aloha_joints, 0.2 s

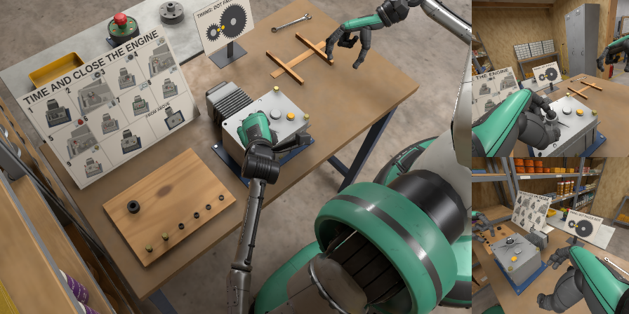R joints 9 56 -5 104 95 -70 -1, 427 -250 1107, -25 52 -82, 91 42 -1, 57, tips 15 11 124, 24 82 125, 6 83 126, -10 40 66, -22 39 59. L joints 5 47 -31 132 30 -44 48, 389 45 1083, 12 -55 -83, -94 22 -28, 14, tips 15 -26 124, 15 -67 126, 6 -43 74, -10 -40 66, -21 -39 59. Torso joints 436. Base. Camera 5 471 1926, 39 -32 -87, -63 -78 0
[0.081, 0.825, -0.545, 2.312, 0.530, -0.763, 0.843, 0.15, 0.015, -0.026, 0.124, 0.015, -0.067, 0.126, 0.006, -0.043, 0.074, -0.010, -0.040, 0.066, -0.021, -0.039, 0.059, 0.160, 0.973, -0.080, 1.807, 1.655, -1.219, -0.017, 0.59, 0.015, 0.011, 0.124, 0.024, 0.082, 0.125, 0.006, 0.083, 0.126, -0.010, 0.040, 0.066, -0.022, 0.039, 0.059, 0.436, 0.000, 0.000, 0.000]

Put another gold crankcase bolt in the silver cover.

[-0.220, 0.938, -0.316, 2.368, 0.390, -0.551, 0.940, 0.15, 0.015, -0.026, 0.124, 0.015, -0.067, 0.125, 0.006, -0.043, 0.074, -0.010, -0.040, 0.065, -0.021, -0.039, 0.059, 0.160, 0.973, -0.080, 1.808, 1.654, -1.219, -0.017, 0.59, 0.015, 0.011, 0.125, 0.024, 0.082, 0.125, 0.006, 0.083, 0.126, -0.010, 0.040, 0.065, -0.021, 0.040, 0.059, 0.436, 0.000, 0.000, 0.000]
